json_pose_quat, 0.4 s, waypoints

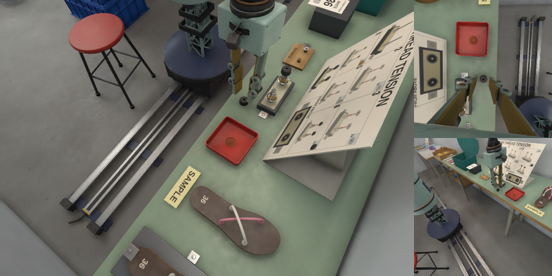R 598 -545 824, 5 -8 -100, -99 12 -6, 40. Camera 792 -947 1381, -31 34 -89, 82 56 -7
{"arm": {"position": [0.598, -0.545, 0.824], "rotation": [0.007, 0.661, -0.749, 0.046], "gripper": 0.040}}

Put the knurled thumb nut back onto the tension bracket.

{"arm": {"position": [0.598, -0.545, 0.817], "rotation": [0.001, 0.681, -0.732, 0.002]}}
